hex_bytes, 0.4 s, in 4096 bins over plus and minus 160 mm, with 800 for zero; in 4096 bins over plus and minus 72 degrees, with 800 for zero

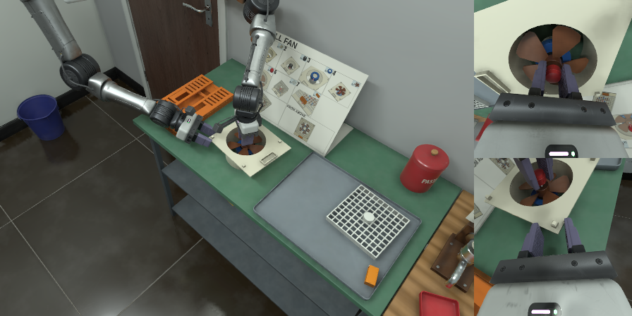R -92 886 815, 89 37 -27, -29 0 -96, 38. L 32 870 797, 0 100 0, -29 0 96, 25. Base. Camera 958, 0 77 63, 100 0 0

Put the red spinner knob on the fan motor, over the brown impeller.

80080080080080080097F7E57FE833800800800CD3800800800
